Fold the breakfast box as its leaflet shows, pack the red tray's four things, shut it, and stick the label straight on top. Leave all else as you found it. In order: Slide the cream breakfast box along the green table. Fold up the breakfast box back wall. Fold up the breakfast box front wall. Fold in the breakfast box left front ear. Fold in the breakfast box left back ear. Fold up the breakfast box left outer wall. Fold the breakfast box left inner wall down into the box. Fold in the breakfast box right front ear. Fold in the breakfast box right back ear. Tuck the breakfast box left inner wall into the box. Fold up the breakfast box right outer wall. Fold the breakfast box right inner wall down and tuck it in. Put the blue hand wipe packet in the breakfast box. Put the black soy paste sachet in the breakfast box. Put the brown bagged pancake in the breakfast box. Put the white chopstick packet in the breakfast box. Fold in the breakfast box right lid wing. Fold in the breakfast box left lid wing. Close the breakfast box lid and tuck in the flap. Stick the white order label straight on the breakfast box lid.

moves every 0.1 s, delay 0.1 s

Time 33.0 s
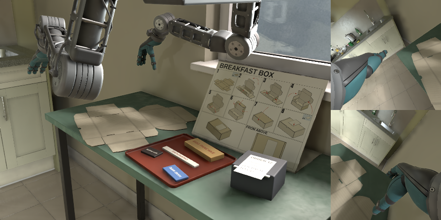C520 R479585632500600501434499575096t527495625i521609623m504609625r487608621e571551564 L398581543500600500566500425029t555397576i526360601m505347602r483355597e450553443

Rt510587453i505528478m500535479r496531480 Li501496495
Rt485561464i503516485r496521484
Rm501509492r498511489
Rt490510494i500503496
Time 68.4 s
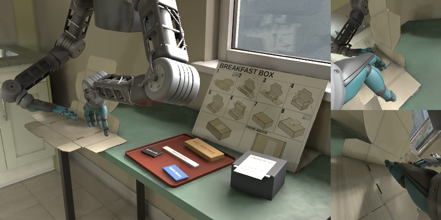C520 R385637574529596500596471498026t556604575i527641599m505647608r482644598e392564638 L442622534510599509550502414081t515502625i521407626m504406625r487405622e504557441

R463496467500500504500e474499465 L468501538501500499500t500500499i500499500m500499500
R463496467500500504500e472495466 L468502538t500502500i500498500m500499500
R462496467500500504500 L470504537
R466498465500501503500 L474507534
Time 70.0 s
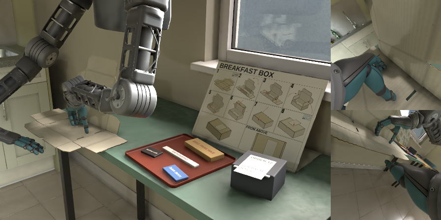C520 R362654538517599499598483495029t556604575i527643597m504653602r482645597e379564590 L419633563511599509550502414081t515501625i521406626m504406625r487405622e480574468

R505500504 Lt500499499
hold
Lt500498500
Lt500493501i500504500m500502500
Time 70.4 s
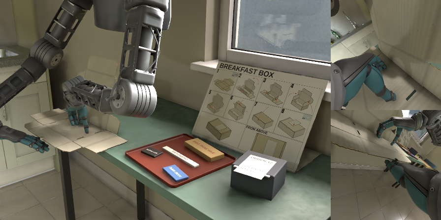C520 R364654541517599499598483495029t556604575i527643597m504653602r482645597e380566596 L419633563511599509550502414081t515501624i521406626m504405625r487405622e480574468

R500499500 Lt500494501i500503500
R501496502 L500503500t500496501
R502492503 L500504500i500499500
R502487503 L500506500t500498500m500499500
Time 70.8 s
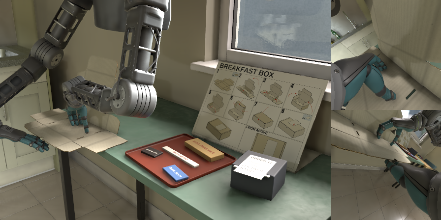C520 R365652541517599499598483495029t555604575i527643597m504653602r482645597e380566598 L419633563511599509550502414078t516500624i521408626m504408625r487405622e479574468

R501484500 L501508500t500498500
R500482499500499500500t500500499 L501509499t499498500i500499500
R499480499500498500500t500501498
R501479499
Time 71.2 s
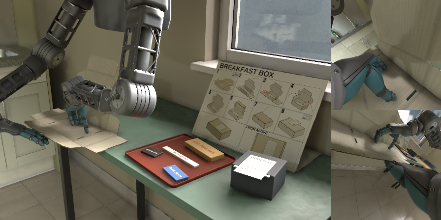C520 R365646541517599499599483496030t555603576i527643597m504653602r482645597e380566602 L419634564511599509550502414079t516502624i521407626m505409625r487405622e479574469

R502480500500498499500t500502497 Lt499498501
R505480503501497500500t500502497
R507480504501496501500
R509482506501496500500t501502496e498497513
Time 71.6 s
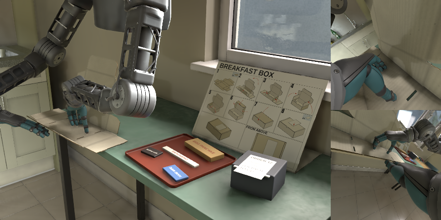C520 R366638541515599499599485500030t554603576i527643597m504653602r482645597e380566607 L418633564511599509550502414079t516502624i521407626m505409625r487405622e479574469

R511485506501495500500
R513487507501494501500t502501497 Lt499497500
R515489509500493501500t501499500 Lt499496500
R517492510500493500500t501499501i503504496
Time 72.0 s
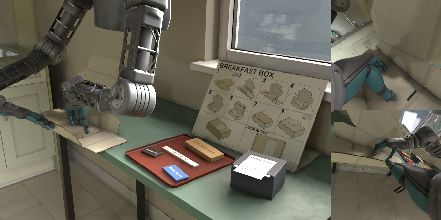C520 R370631544512599501599488507026t556605572i524639602m504653602r482645597e380565612 L418634564511599509550502414080t516502624i521407626m505408625r487405622e479574469

R518496511500493500500t500499502i504505495m500501499
R519500511500492500500t499499502i505505494
R519503510500491500500t499500501i506506494m500501498e499497509 Lt499497501
R518507510500492500500i506506493m501500500e495495509
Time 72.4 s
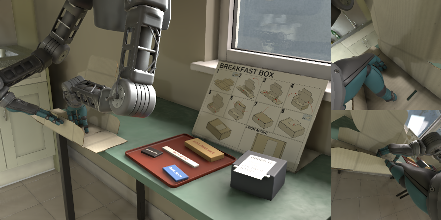C520 R377630548511599502598489517027t556604574i524639601m504654602r482645597e381565617 L418634564511599509550502414080t516502624i521407626m505408625r487405622e479574469

R516510510500493501500i506507492m500499500e498497507
R515512510500494500500
R512513507500496500500t501500500i503505493
R508515506i499502497m503500500
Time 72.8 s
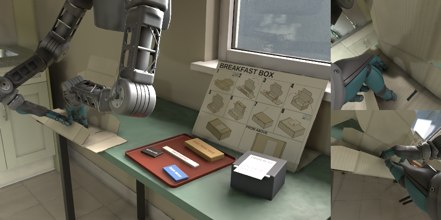C520 R383633551510599503596489525030t556604574i530646593m501653602r482645597e381564620 L418634564511599509550502414080t517502625i521407626m505408625r487405622e479574469

R509516506500498501500i497499501 Lt498496500
R510515505i497498503m505499502 Lt497494500i500501500m499499501
R508514504t499500500i498498502m506497505
Ri498497503
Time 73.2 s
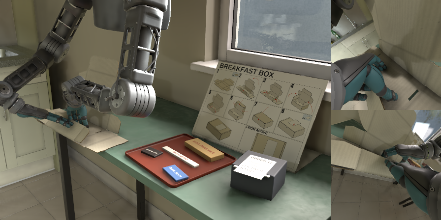C520 R383636552514599504595486526033t557604574i528647592m501657597r482645597e381565619 L418634564511599509550502414080t520503624i521408626m506407625r487405622e479574469

Ri498497503m507496505 Lt495495501
Ri498496504m508497504 Lt496496501i500499500
Ri498496505m508497504
R507510504i498496503m509495506 Lt496497500m499499500
R507512505i498496504m510496505
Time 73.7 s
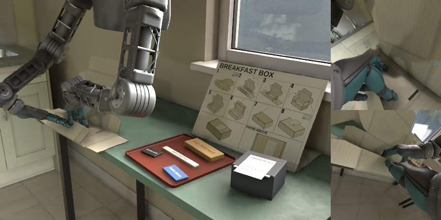C520 R384637552515599504595484526032t556604574i527646594m501656598r482645597e381565618 L418634564511599509550502414080t520503624i521407626m505408625r487405622e479574469

R508515505i498495504m510495505
R508516505i499496504m511495506
R507516505i499496503m510494507
R508516506i499494505m510492509
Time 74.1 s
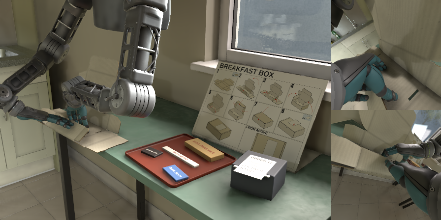C520 R384638552516599504595483525034t556604574i527647591m503658596r482645597e382565618 L418634564511599509550502414081t520503624i521407626m506407624r487405622e479574469

R509516506i499492508m510490511
R509517507
R509517507i499492510m510489512
Ri499491511m510487514
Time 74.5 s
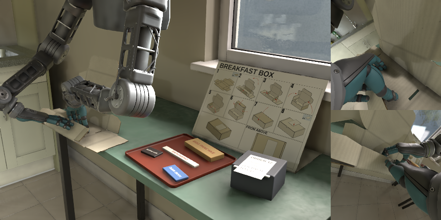C520 R384639552518598504595481525035t556604574i527648589m503660593r482645597e382565617 L418634564511599509550502414081t521503624i521407626m505407624r487405622e479574469

Ri499490512m510486516
Ri498486515m510485517
Ri499489514m510484517
R508515507i499489514m510484518
R506512506498498511500i499488514m510483518
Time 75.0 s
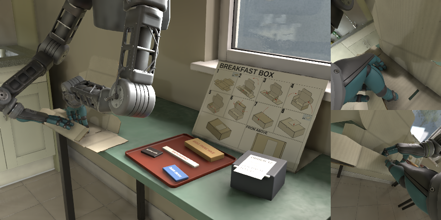C520 R384639552519598505595480525034t556604574i527647591m504658595r482645597e382566616 L418634564511599509550502414081t521503624i521407626m505407624r487405622e479574469

R503506505498499511500i498488514m510482518
R499498503498501511500i498489512m510481519
R493492501498502511500i498489512m509480518
R485488500498504510500m507482517
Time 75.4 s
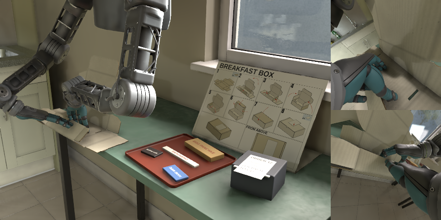C520 R384636551517598505596483523027t556604574i526639601m508652603r482645597e381565617 L418634564511599509550502414081t519502624i521407626m504406624r487405622e479574469

R480488499498507508500i501500500m505486512 L503508498
R478491501498509507500i501505495m503490507 L504508498
R479494503498510506500i501506494m503497502 L506508499
R483498507499509505500i501506493m496505496 L509507500
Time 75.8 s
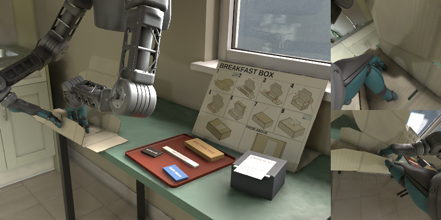C520 R375631551509600502599491511018t556604574i526638603m514635617r482645597e379563621 L419634564511599509551502414081t519502624i521407626m504406624r487405622e479574469

R488500508500508504500i501505494m492514489 L512507500
R491501509500507504500i501504495m492514488 L514508500
R492501510500507503500m495511489 L515508500
R491502512500507503500 L516508501
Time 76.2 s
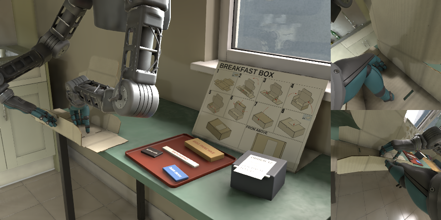C520 R369631555503600501600497499028t556604574i526644596m506650606r482645597e379561627 L421633564511599508550502413078t510499624i521407626m504406625r487405622e481574469

R489502514500508503500 L515508501
R483502521500509504500i500500501m499501499 L512508500
R477501528500510504500i500499501 L510508500
R472501533501511505500t499500500i500499502
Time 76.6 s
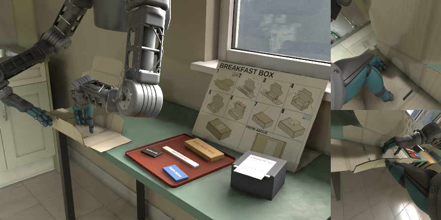C520 R362631562498600501599502486030t555604574i527645595m505653602r482645597e380558634 L425633565510599508550502413078t509499624i521407626m504406625r487405622e484574469

R470502535501511505500t500500501
R470501535501511505500t502500500
R473501532501510504500t501500500
R480501524501507503500
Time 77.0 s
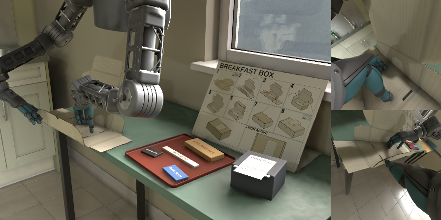C520 R346631579490599503594510468030t556604574i527644597m504653602r482645597e380551645 L425633565510599508550502413078t509500624i521407626m504406625r487405622e484574469

R489501515501505502500
R496501507
hold
hold
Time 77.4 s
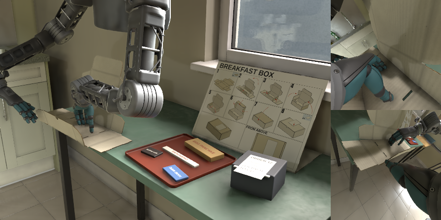C520 R343631583489599505593512464029t556604574i527644597m504653602r482645597e380549647 L425633565510599508550502413078t509500624i521407626m504406625r487405622e484574469

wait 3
R502501500
R503501500
hold
R502501500
hold
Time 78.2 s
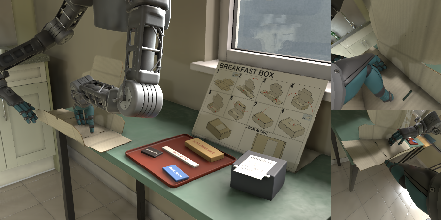C520 R343631583489599505593512464029t555604574i527644597m504653602r482645597e380549647 L425633565510599508550502413078t509500624i521407626m504406625r487405622e484574469

hold
Re505505499
Re512514496
Re517519493
Re518520490
